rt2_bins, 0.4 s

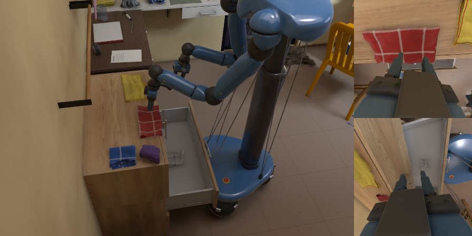R 353 -250 853, 27 0 -96, -96 -1 -27, 40. L 544 -10 888, 16 1 -99, -25 -97 -5, 52. Base. Camera 643 1333 2124, -13 -70 -71, -98 17 1

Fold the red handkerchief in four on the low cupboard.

0 128 128 128 128 128 128 147 136 96 116 128 139 147 114 128 128 128
